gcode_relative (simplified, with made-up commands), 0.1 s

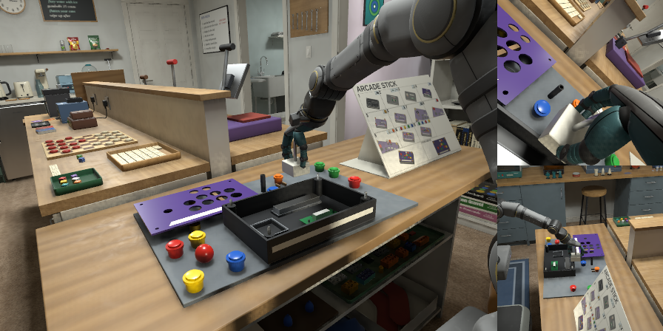R 599 -134 117, 1 -1 -100, 99 -10 1, 48, tips 13 10 105, 20 71 105, 5 71 105. Base. Camera 11 336 358, 82 -47 -31, -51 -86 -6

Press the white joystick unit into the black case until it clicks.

G91 G1 X-13.9 Y21.9 Z-1.2 A0.0 B-0.1 C0.8 S33.5
M100 (thumb) 0.1 2.0 -0.9
M100 (index) -0.1 -2.1 -1.0
M100 (middle) 0.3 -1.2 -1.0
